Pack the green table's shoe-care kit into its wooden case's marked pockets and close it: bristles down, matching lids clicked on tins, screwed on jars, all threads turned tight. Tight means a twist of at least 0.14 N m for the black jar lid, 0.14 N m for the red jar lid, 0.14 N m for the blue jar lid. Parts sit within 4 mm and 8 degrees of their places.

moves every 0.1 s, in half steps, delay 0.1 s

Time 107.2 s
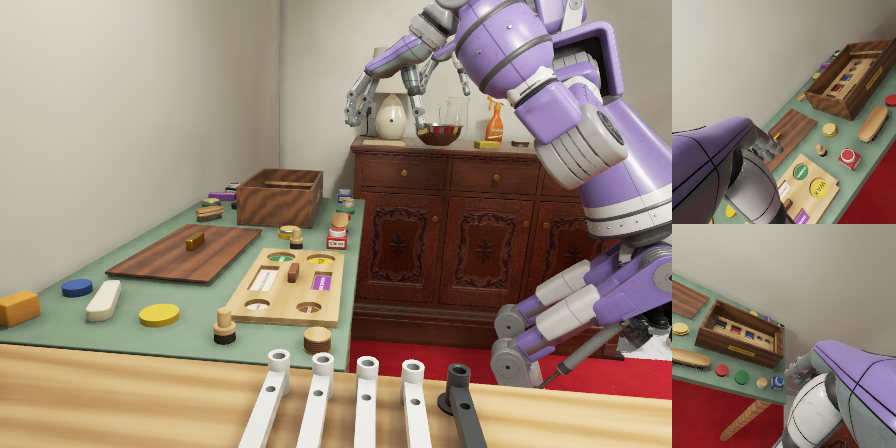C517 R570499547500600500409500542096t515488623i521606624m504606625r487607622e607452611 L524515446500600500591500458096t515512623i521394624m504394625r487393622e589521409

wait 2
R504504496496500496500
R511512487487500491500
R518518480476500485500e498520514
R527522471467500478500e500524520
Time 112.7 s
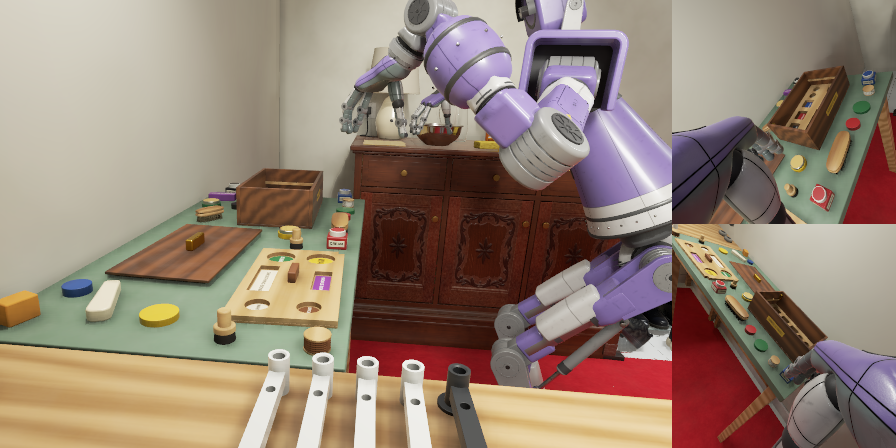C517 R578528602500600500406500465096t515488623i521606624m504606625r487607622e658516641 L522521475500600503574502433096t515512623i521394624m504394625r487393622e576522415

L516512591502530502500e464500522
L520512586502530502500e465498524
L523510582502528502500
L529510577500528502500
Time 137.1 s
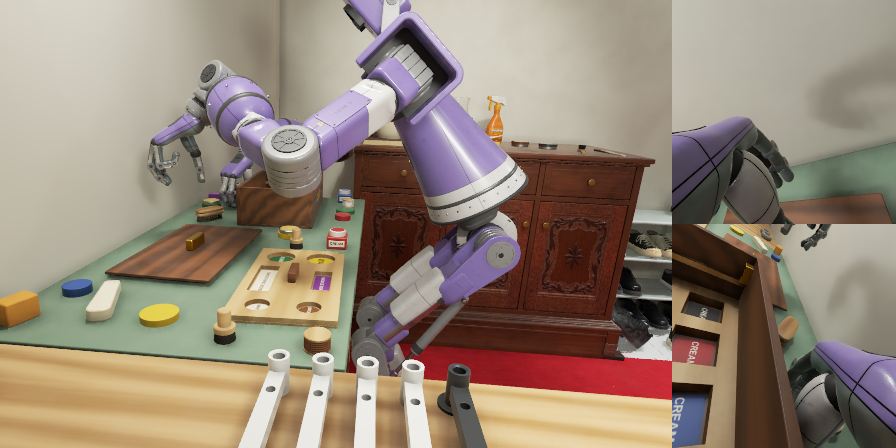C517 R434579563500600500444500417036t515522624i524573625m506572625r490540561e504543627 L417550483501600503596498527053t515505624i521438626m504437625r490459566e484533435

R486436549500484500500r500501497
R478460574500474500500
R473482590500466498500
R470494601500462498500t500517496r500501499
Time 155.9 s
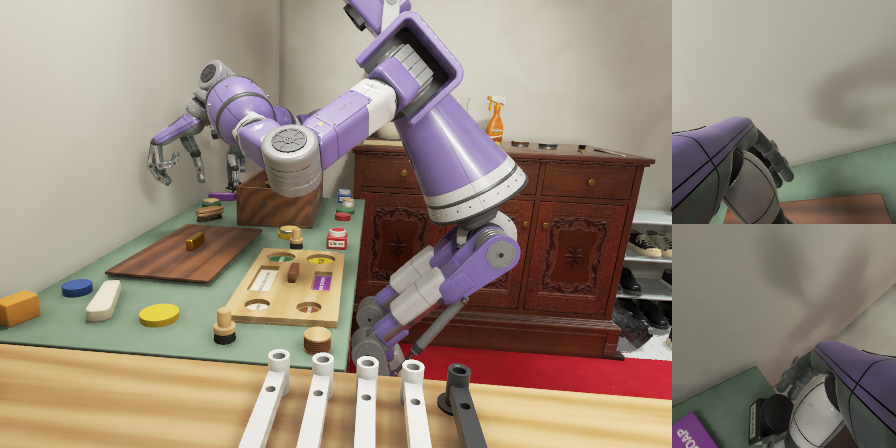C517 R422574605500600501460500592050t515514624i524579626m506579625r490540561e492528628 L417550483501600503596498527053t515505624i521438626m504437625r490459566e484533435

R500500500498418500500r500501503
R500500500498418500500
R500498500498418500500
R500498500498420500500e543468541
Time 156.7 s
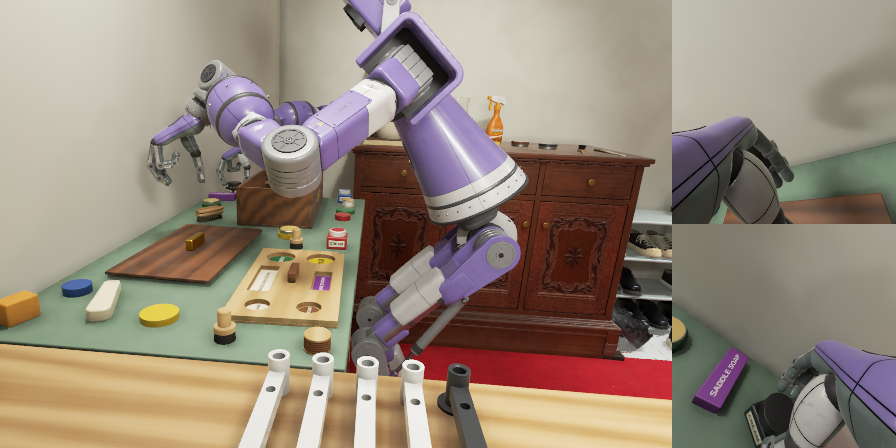C517 R422574605501600501400500503050t515514624i524580626m506579625r490540566e509518645 L418550483501600503596498527053t515505624i521438626m504437625r490459566e484533435

hold
hold
hold
R500500500500500500500t500505500i500495500m500495500
R500500500500498500500
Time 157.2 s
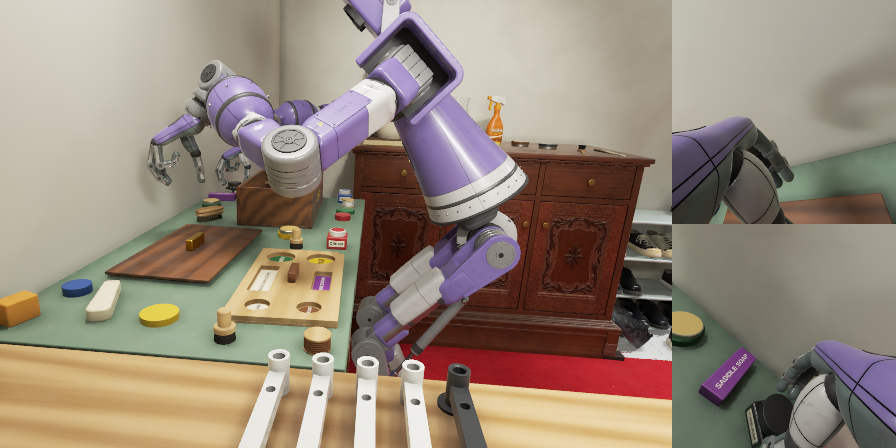C517 R422574605499600500400499492050t515514624i524579626m506579625r490540566e511517646 L417550483501600503596498527053t515505624i521438626m504437625r490459566e484533435

Rt500505500i500495500m500495500
R500500500500502500500t500504500i500494500m500495500
Rt500504500i500494500m500495500
Rt500499500i500499500m500495500
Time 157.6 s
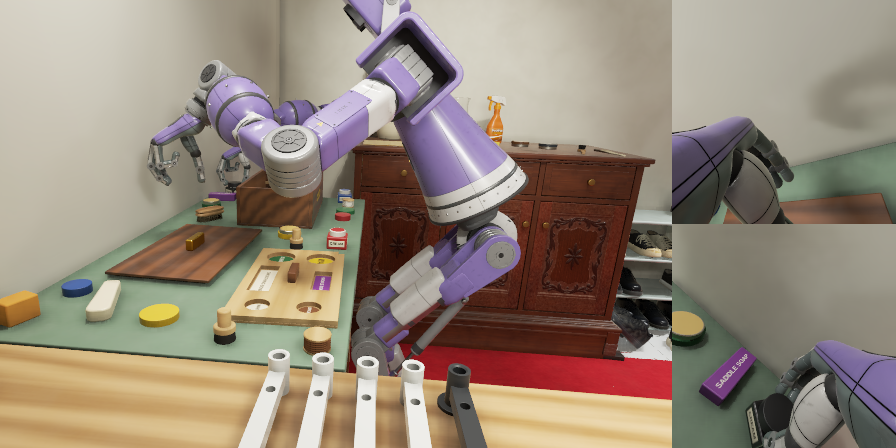C517 R422574606499600500400499491040t515519624i524574626m506573625r490540566e511517646 L417550483501600503596498527053t515505624i521438626m504437625r490459566e484533435

Rt500509499i499496499m500496499r500500499
R500502500t501521496i499491498m500493497r500500497
R500506500t502526493i499489497m500491496
R500510500500502500500t502524494r500500497
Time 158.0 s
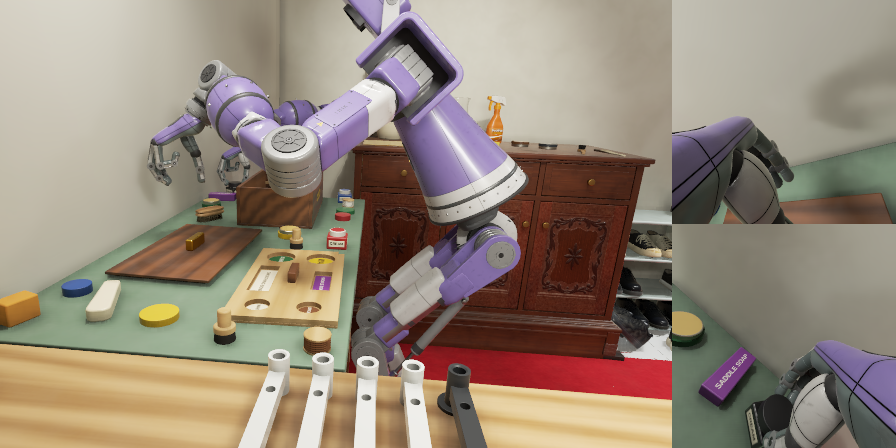C517 R422574605499600500400499492037t515520625i524572625m506571625r490540565e511517646 L417550483501600503596498527053t515505624i521438626m504437625r490459566e484533435

R500510500500516500500t502524494i498487497m500488497r500500497
R500510500500534498500t502526493i498486497m500487496
R500510500500556498500t503528492r500500497
R500510500500572500500i498486497e470522474
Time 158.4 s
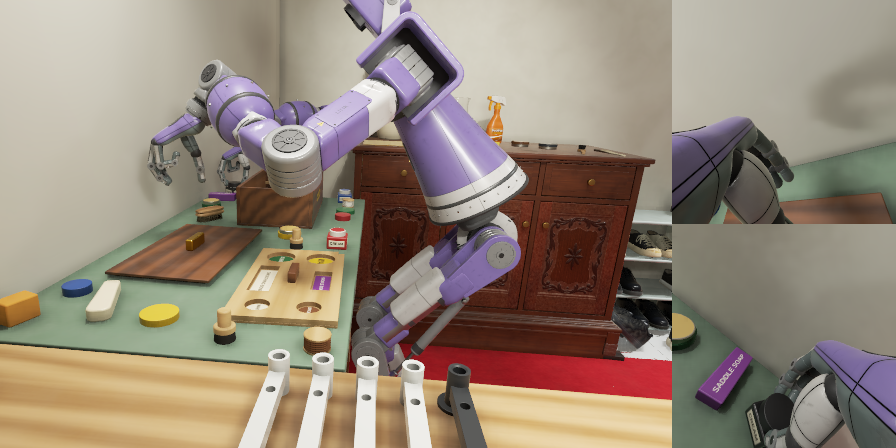C517 R422574605500600500400500508035t514521624i524571625m506571625r490540561e509520644 L418550483501600503596498527053t515505624i521438626m504437625r490459566e484533435

R500512500500580500500t504528492r500501497e461524467
R500514500500584500500
R500514500502584498500
R500514500502582498500t506528492r500501499
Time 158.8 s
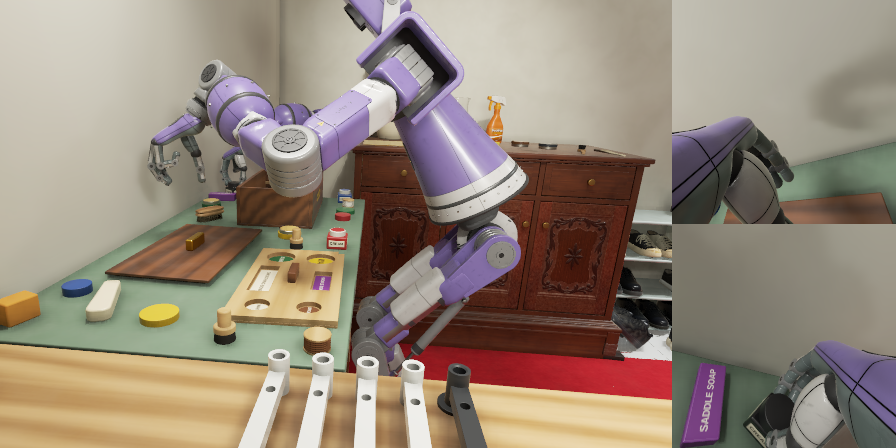C517 R422574605499600500420499560035t513521624i525570625m506571625r490541557e500525637 L418550483501600503596498527053t515505624i521438626m504437625r490459566e484533435

R500514500500584498500
R502514500500580500500e453522442
R504514500502566498500t507528492r500501499e460514449
R502514500502548498500
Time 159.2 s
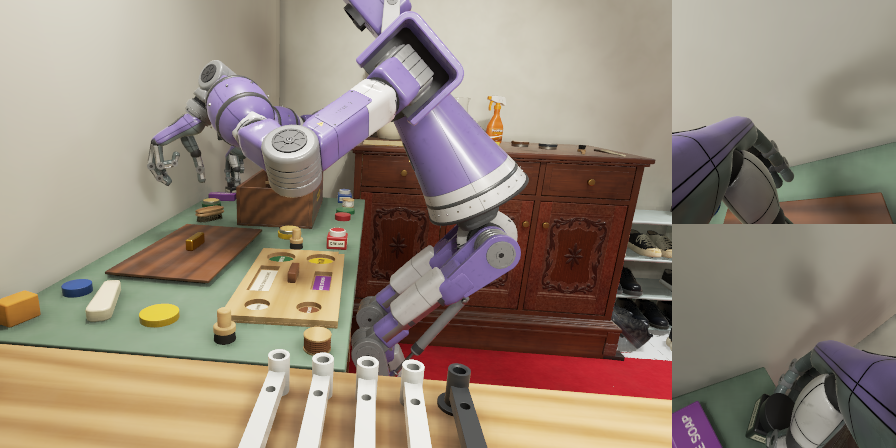C517 R421575605499600500460500591035t513521624i525570625m506571625r490542557e493529628 L418550483501600503596498527053t515505624i521438626m504437625r490459566e484533435

R502512500500516498500
R502510500500490498500
R502510500500486498500
hold
